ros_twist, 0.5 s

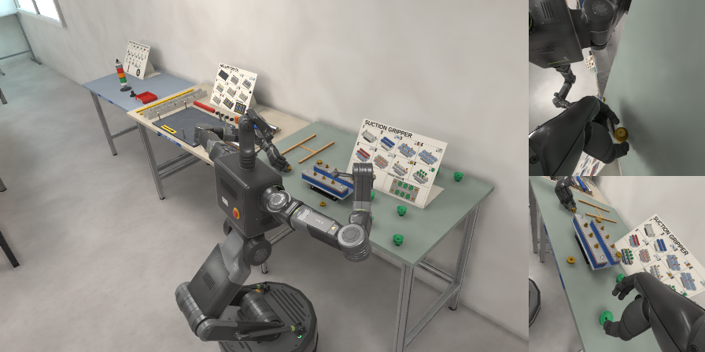R 378 -260 1003, 0 0 -100, 70 71 0, 47, tips 15 16 125, 24 77 126, 6 77 126, -10 40 66, -21 39 59. L 390 292 869, 61 -53 -59, 66 75 1, 22, tips 15 -20 125, 15 -71 126, 6 -44 67, -10 -42 60, -21 -40 54. Base. Camera -577 -1288 2066, 39 74 -55, 85 -52 -11

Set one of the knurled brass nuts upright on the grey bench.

right_twist: {linear: {x: -0.001, y: 0.000, z: 0.000}, angular: {x: 0.00, y: 0.00, z: 0.00}}
right_gripper: {position: 0.047}
right_thumb: {thumb_x: 0.000, thumb_y: 0.000, thumb_z: 0.000}
right_index: {index_x: 0.000, index_y: 0.000, index_z: 0.000}
right_middle: {middle_x: 0.000, middle_y: 0.000, middle_z: 0.000}
right_ring: {ring_x: 0.000, ring_y: 0.000, ring_z: 0.000}
right_little: {little_x: 0.000, little_y: 0.000, little_z: 0.000}
left_twist: {linear: {x: -0.021, y: 0.019, z: 0.028}, angular: {x: 0.00, y: 0.00, z: 0.00}}
left_gripper: {position: 0.026}
left_thumb: {thumb_x: 0.000, thumb_y: 0.000, thumb_z: 0.000}
left_index: {index_x: 0.000, index_y: 0.000, index_z: 0.000}
left_middle: {middle_x: 0.000, middle_y: -0.001, middle_z: 0.010}
left_ring: {ring_x: 0.000, ring_y: 0.003, ring_z: 0.008}
left_little: {little_x: 0.001, little_y: 0.002, little_z: 0.004}
cmd_vel: {linear: {x: 0.000, y: 0.000}, angular: {z: 0.000}}
